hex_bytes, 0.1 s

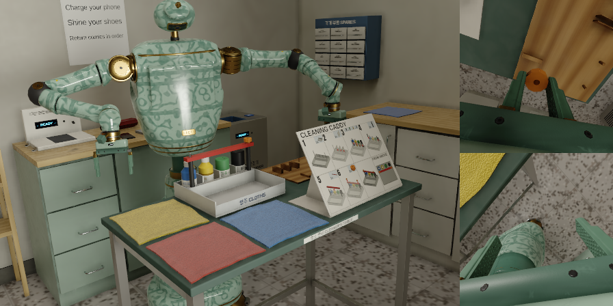R -455 496 1548, 2 99 -16, -100 0 -9, 110. L 415 472 1817, 1 100 0, -71 0 70, 30. Base. Camera 610, -1 27 96, 100 5 0

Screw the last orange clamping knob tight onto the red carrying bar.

8008008008008008000008C28357B580F7F5782D09800800800
